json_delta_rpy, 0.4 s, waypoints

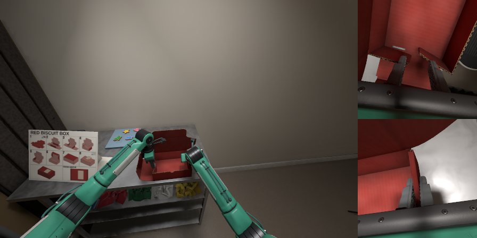R 666 -127 910, 59 1 -81, 0 -100 -1, 10. L 633 95 937, 1 -10 -99, -99 -11 0, 41. Base. Camera 140 -10 1545, 85 -9 -52, -11 -99 0

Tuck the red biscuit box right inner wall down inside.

{"right": {"position": {"x": 0.9, "y": -2.0, "z": -8.0}, "rotation": {"roll": -0.5, "pitch": 0.6, "yaw": -0.5}, "grip": 0.06}, "left": {"position": {"x": -1.7, "y": 2.0, "z": -13.8}, "rotation": {"roll": 0.5, "pitch": 0.5, "yaw": -0.5}, "grip": 0.41}, "base": {"forward": 0.0, "left": -0.1, "turn_left": 0.0}}
